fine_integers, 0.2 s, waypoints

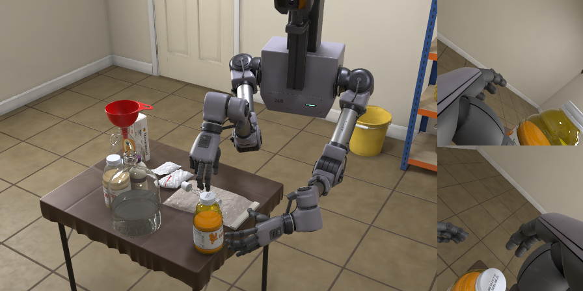R 662 -125 256, -1 1 -100, 100 0 -1, 72, tips 15 3 124, 25 91 125, 5 90 125, -11 40 66, -27 38 60. L 676 -34 120, -12 -98 -14, -99 12 0, 96, tips 15 30 112, 28 -123 113, 5 -124 114, -18 -124 110, -43 -118 90. Base. Camera 1912 368 1146, -81 -30 -50, -34 94 -1
66218,-12512,25598,-22135,-22173,18,7239,1518,329,12418,2452,9097,12535,500,9038,12530,-1129,3993,6615,-2702,3753,5961,67631,-3435,12045,12141,-13790,10560,9600,1492,3041,11247,2793,-12320,11324,500,-12381,11373,-1793,-12357,10989,-4339,-11827,9016,0,0,0

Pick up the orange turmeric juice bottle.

66416,-12738,24598,-22140,-22182,39,7244,1527,305,12415,2422,9105,12532,500,9034,12531,-1131,3993,6625,-2703,3746,5960,67656,-3442,12063,12159,-13754,10566,9600,1503,2992,11164,2795,-12315,11330,500,-12465,11349,-1842,-12414,11033,-4352,-11812,9028,6,-57,-3
